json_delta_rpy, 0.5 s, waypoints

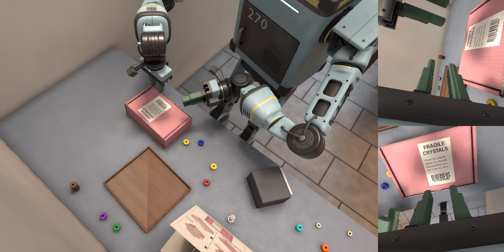R 478 -111 193, -4 0 -100, 16 -99 0, 30. L 424 -6 181, 91 -36 -21, -23 -4 -97, 22. Base. Camera 818 424 976, -37 -37 -86, -79 60 8

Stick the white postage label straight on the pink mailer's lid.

{"right": {"position": {"x": 4.3, "y": -0.2, "z": 10.0}, "rotation": {"roll": 0.0, "pitch": 0.1, "yaw": 0.0}}, "left": {"position": {"x": -0.1, "y": -0.1, "z": 0.0}}, "base": {"forward": 0.0, "left": 0.1, "turn_left": 0.0}}
